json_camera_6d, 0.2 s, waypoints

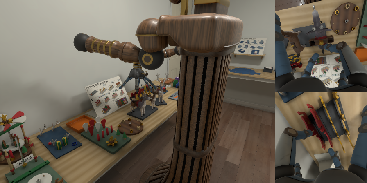R -5 -51 1814, -10 90 42, -21 40 -89, 86, tips 0 -53 179, 146 0 157, 0 52 179, -146 0 157. L -3 -20 1354, 2 94 35, -4 35 -94, 32, tips 0 26 179, 146 0 158, 0 -26 179, -140 0 163. Base. Camera 711, -2 -93 -35
{"right": {"position": [-0.005, -0.051, 1.814], "rotation": [0.973, 0.175, -0.153, -0.212, 0.396, -0.894], "gripper": 0.086, "thumb": [0.000, -0.053, 0.179], "index": [0.146, 0.000, 0.157], "middle": [0.000, 0.052, 0.179], "ring": [-0.146, 0.000, 0.157]}, "left": {"position": [-0.003, -0.020, 1.354], "rotation": [0.999, -0.004, -0.047, -0.043, 0.349, -0.936], "gripper": 0.032, "thumb": [0.000, 0.026, 0.179], "index": [0.146, 0.000, 0.158], "middle": [0.000, -0.026, 0.179], "ring": [-0.140, 0.000, 0.163]}, "base": [0.000, 0.000, 0.000]}

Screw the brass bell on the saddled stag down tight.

{"right": {"position": [-0.005, -0.051, 1.814], "rotation": [0.973, 0.174, -0.153, -0.212, 0.397, -0.893], "gripper": 0.087, "thumb": [0.000, -0.053, 0.179], "index": [0.146, 0.000, 0.157], "middle": [0.000, 0.053, 0.179], "ring": [-0.146, 0.000, 0.157]}, "left": {"position": [-0.003, -0.022, 1.353], "rotation": [0.965, -0.110, 0.236, 0.260, 0.331, -0.907], "gripper": 0.033, "thumb": [0.000, 0.026, 0.179], "index": [0.145, 0.000, 0.158], "middle": [0.000, -0.026, 0.179], "ring": [-0.146, 0.000, 0.157]}, "base": [0.000, 0.000, 0.000]}
